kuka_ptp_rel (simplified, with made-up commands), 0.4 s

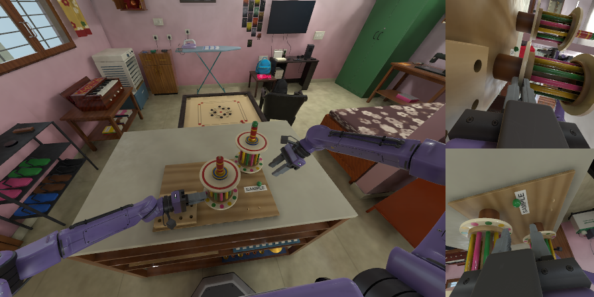R joints 137 62 23 99 -15 -65 113, 496 -292 140, 4 57 -82, -100 8 0, 38. L joints 56 56 88 107 10 -31 -29, 443 26 80, 16 -98 -13, 2 -13 99, 9. Torso joints 781. Base. Camera 131 -12 660, 71 -10 -70, -14 -99 0

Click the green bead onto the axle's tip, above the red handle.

R: PTP_REL {A1 -22.36, A2 -0.84, A3 10.80, A4 -7.98, A5 13.83, A6 3.51, A7 -19.56}
L: PTP_REL {A1 -0.01, A2 0.04, A3 0.01, A4 0.07, A5 -0.01, A6 0.03, A7 -0.03}
L: GRIP(6.0)
